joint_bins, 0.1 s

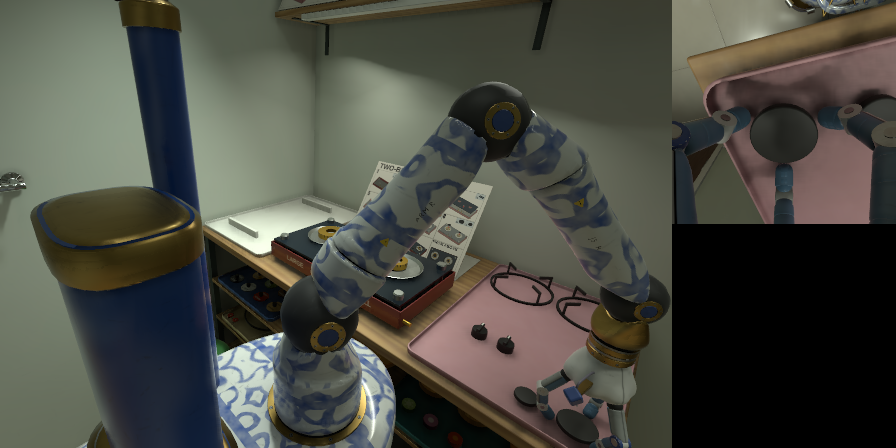R joints 31 31 -19 110 14 41 -105, 364 -316 17, 0 -1 -100, 68 74 -1, 66, tips 0 -41 144, 35 21 144, -36 21 144. Torso joints 479. Base. Camera -220 -291 527, 67 64 -38, 70 -71 4

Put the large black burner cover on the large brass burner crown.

128 129 128 128 128 128 128 103 128 129 126 127 128 127 128 128 127 128 128 128 128
